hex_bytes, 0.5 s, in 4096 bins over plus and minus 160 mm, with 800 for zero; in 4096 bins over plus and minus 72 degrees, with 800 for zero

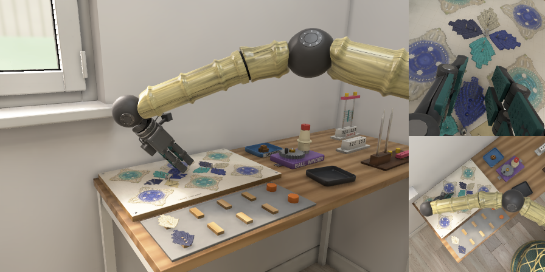R -71 327 890, 56 74 36, 54 0 -84, 35. Base. Camera 390, 0 27 96, 100 0 0

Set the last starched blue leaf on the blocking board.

7D181E82B7F77F77F9B96800800800
